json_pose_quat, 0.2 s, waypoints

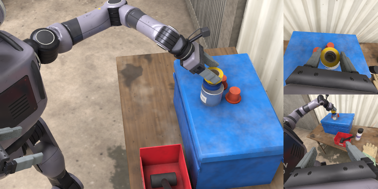R 315 -44 1178, 17 87 -46, 98 -20 -1, 94. L 510 561 1086, 64 43 -64, 56 -83 1, 60. Camera 887 -297 1960, -42 53 -73, 79 62 -1
{"right": {"position": [0.315, -0.044, 1.178], "rotation": [0.334, -0.663, -0.539, -0.398], "gripper": 0.094}, "left": {"position": [0.510, 0.561, 1.086], "rotation": [0.120, -0.864, -0.270, -0.407], "gripper": 0.060}}

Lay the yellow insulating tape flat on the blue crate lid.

{"left": {"position": [0.510, 0.561, 1.097], "rotation": [0.119, -0.865, -0.267, -0.407], "gripper": 0.050}}
